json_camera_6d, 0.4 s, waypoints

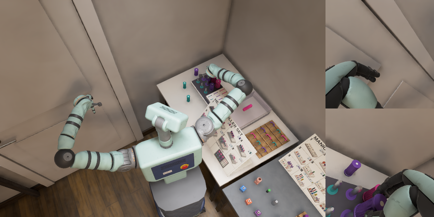R 327 -239 1794, 8 49 87, 6 -87 49, 24, tips 13 20 104, 18 56 105, 3 58 105. L -416 -21 1483, 8 49 87, 31 81 -49, 81, tips 13 10 103, 18 -89 104, 3 -90 105. Base. Camera 1617, -8 -49 -87
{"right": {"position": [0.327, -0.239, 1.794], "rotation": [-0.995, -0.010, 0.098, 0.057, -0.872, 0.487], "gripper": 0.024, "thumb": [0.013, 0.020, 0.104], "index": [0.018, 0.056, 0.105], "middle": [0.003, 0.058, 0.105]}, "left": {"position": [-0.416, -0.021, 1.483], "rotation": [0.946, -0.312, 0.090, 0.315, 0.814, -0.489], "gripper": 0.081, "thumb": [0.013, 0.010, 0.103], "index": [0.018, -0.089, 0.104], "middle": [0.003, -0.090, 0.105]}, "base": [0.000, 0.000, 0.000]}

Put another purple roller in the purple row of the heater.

{"right": {"position": [0.325, -0.238, 1.797], "rotation": [-0.995, -0.012, 0.095, 0.056, -0.877, 0.477], "gripper": 0.010, "thumb": [0.015, 0.034, 0.101], "index": [0.018, 0.047, 0.103], "middle": [0.004, 0.054, 0.103]}, "left": {"position": [-0.416, -0.021, 1.483], "rotation": [0.946, -0.312, 0.089, 0.315, 0.814, -0.488], "gripper": 0.081, "thumb": [0.013, 0.010, 0.103], "index": [0.018, -0.089, 0.104], "middle": [0.003, -0.090, 0.105]}, "base": [0.000, 0.000, 0.000]}
